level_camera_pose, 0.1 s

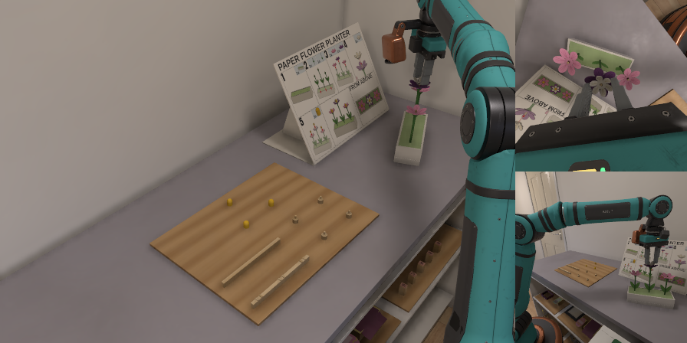R 435 598 1273, 0 100 0, 18 0 -98, 35. Camera 819, -1 58 81, 100 1 0
R609649568500600500518500402035

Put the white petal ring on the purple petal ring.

R609651568500600500518500402030
